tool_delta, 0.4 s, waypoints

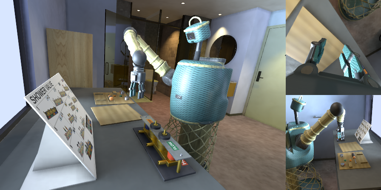R -19 232 878, 1 100 -1, 83 -1 -56, 53. Base. Camera 364, 2 25 97, 100 -9 0

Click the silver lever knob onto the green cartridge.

R593379518501501476500
